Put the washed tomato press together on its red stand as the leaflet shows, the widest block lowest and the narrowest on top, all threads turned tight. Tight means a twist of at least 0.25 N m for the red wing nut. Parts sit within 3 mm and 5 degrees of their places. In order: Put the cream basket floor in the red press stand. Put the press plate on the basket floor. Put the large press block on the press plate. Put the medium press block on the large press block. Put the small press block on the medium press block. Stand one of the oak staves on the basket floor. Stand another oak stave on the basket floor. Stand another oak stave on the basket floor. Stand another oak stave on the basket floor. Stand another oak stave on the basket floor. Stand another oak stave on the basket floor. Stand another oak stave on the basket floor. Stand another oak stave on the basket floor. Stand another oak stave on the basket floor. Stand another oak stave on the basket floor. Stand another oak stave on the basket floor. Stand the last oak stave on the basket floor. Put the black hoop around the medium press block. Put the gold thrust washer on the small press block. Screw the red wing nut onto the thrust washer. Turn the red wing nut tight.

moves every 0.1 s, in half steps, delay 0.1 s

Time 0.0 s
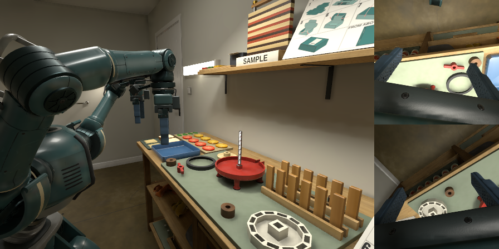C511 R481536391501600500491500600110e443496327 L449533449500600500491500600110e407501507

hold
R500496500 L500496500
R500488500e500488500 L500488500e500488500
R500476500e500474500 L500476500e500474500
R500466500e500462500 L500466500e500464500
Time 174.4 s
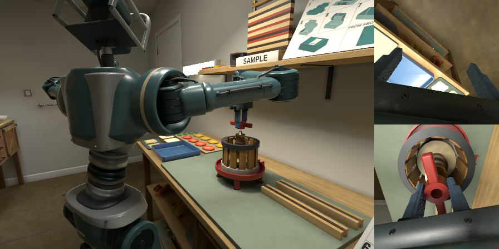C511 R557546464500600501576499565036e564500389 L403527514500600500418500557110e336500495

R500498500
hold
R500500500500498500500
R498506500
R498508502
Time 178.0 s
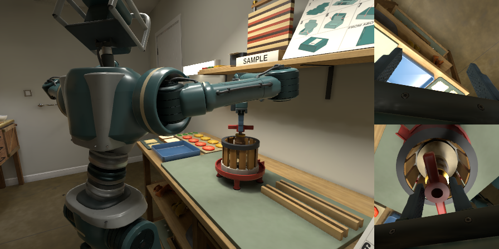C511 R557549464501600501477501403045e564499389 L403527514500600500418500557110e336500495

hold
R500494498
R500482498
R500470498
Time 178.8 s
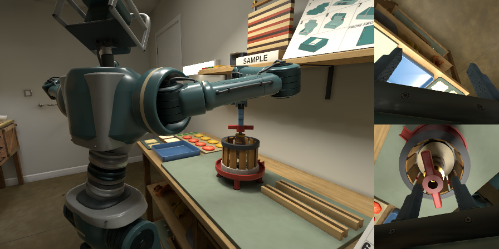C511 R556541461504600503477504403050e564497386 L403527514500600500418500557110e336500495

R486502449510500488460
R486512459510498488460
R485520473508498490460
R480526493506500492500
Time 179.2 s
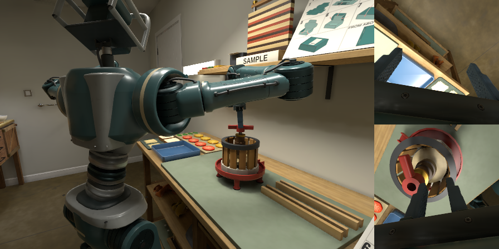C511 R553542452513599511479513403028e564497374 L403527514500600500418500557110e336500495

R475528513504500494500
R472522537500494494500
R473512563498484496500
R489504580496476498500
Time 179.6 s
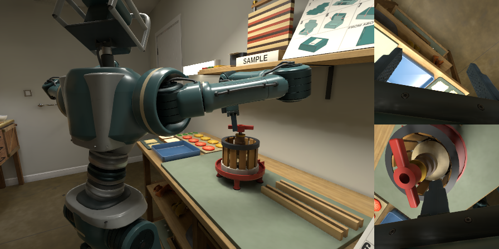C511 R549547455517598513481517403000e565498376 L403527514500600500418500557110e336500495

R512502589496470498500
R543502576496468496500e492494558
R574502547494466496500
R588500504494466496500
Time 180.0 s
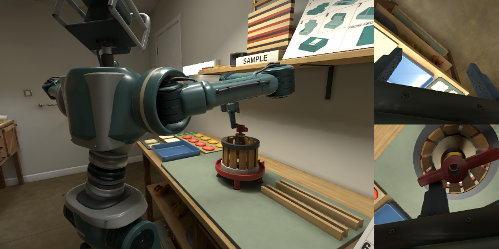C511 R553548473517598513505513401000e563497392 L403527514500600500418500557110e336500495

R582500459496466496500
R553500426496466494500
R510500410496466494500
R467500419494468496500
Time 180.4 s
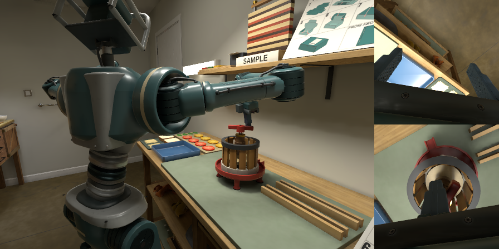C511 R567548464517598514530508405000e565499383 L403527514500600500418500557110e336500495

R430500445494468496500
R414502486494466496500e498490506
R415502528492466496500
R439502564492468496500
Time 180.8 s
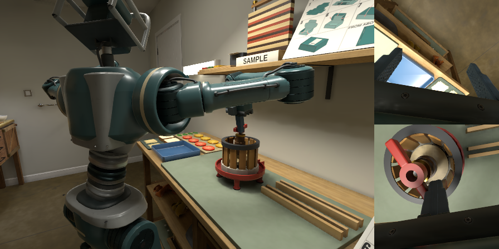C511 R553548455517597514553503415000e565499374 L403527514500600500418500557110e336500495

R476502587494466498500
R522502585494466498500
R561500565494468496500
R583500525496468496500
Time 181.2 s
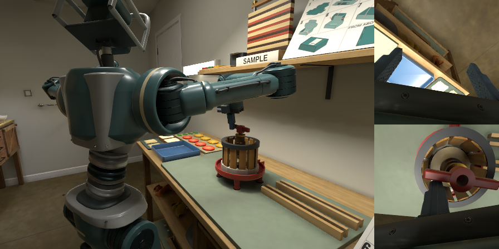C511 R551548472517598513572497431000e564497391 L403527514500600500418500557110e336500495

R589500482496466496500
R568500443496466496500e509502432
R534500415496466494500
R488500413494466494500
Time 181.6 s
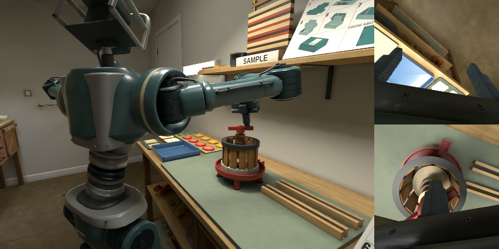C511 R567548466516598514587492451000e564498386 L403527514500600500418500557110e336500495

R447502428494468496500
R421502463494468496500
R412502506494466496500
R426502549492466496500
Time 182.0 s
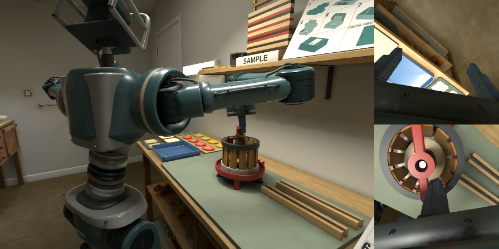C511 R555549454517597514596487474000e565500373 L403527514500600500418500557110e336500495

R457502580492466496500
R500502588494468498500e491486584
R543500578496468498500
R574500545496466496500
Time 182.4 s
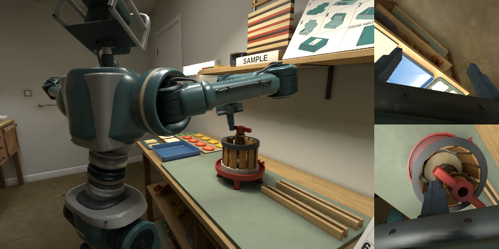C511 R549549470517598513599483499000e564497389 L403527514500600500418500557110e336500495

R590500504494466496500
R582500461494466496500
R553502426496466496500
R510502412496466494500
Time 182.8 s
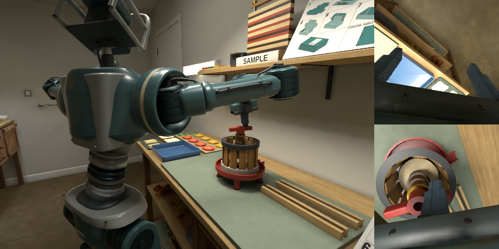C511 R566549469516598513595481525000e564498388 L403527514500600500418500557110e336500495

R465500416494468494500
R432500447494468496500
R412502486494466498500e500492500
R417502529492466496500e500482550
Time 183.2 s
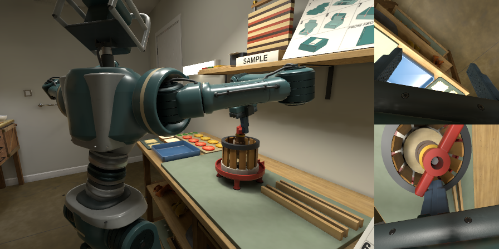C511 R557549454517597514585478548000e565500373 L403527514500600500418500557110e336500495

R439502566492468496500e496480586
R476502585494468498500
R522502587494466498500
R559502563496466496500
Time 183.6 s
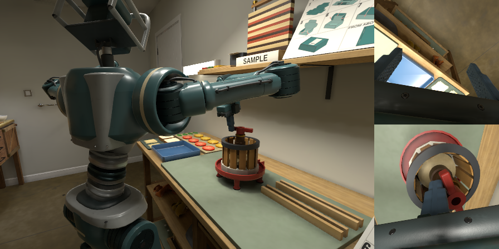C511 R548550468517598513570479568000e564497387 L403527514500600500418500557110e336500495

R585500528496466496500
R587500484496466496500
R571500441494468496500
R533500417494468494500
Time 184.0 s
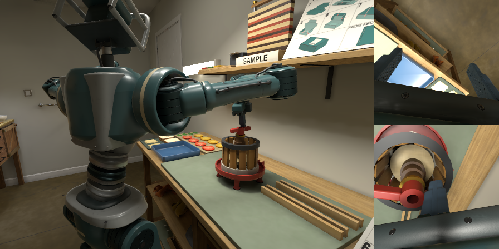C511 R564550471516598514550480584000e564498390 L403527514500600500418500557110e336500495

R488500411494466496500
R449502428494466496500
R419502463494466496500e499494474
R412502506494468496500e499484528
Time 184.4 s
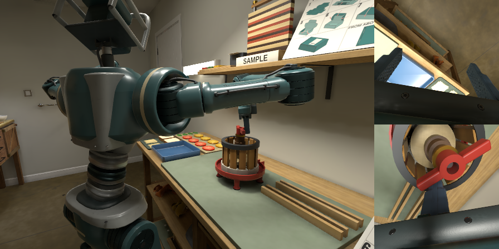C511 R560550454517597514526482595000e565500373 L403527514500600500418500557110e336500495

R424502549492468496500e499482570
R457502578492466496500
R500502590494466498500
R535502578496468498500
